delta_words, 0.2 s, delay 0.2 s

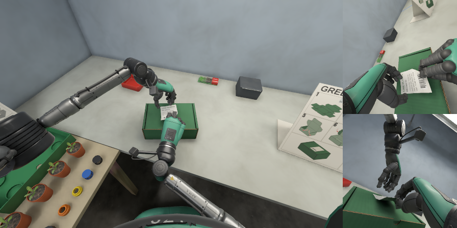R 3 456 361, 11 53 84, 25 -83 49, 0, tips 15 43 123, 23 52 124, 7 50 125, -10 43 56, -22 42 51. L -29 445 433, -7 100 -1, -88 -7 -48, 42, tips 15 -18 124, 21 -75 125, 4 -75 125, -13 -76 122, -27 -78 109. Base. Head -3 46. Camera 576, 0 76 64, 100 0 0

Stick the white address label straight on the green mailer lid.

R left 1 away 1 cw 4t497514495i498492497m499493496r500499500l500500500 L right 1 down 6t500500500i500500500m500501500r500499500l500500500 B500500500
